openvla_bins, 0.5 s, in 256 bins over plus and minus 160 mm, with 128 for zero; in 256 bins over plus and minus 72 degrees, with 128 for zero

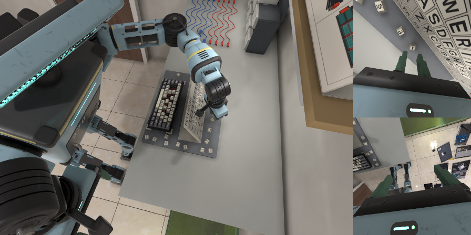R -182 192 394, 2 47 88, -24 86 -46, 110. L 171 -11 809, 14 41 90, -41 -80 43, 26. Base. Camera 770, -1 -47 -88

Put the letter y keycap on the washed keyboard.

128 128 128 128 128 128 255 129 131 135 128 129 130 60 128 128 128
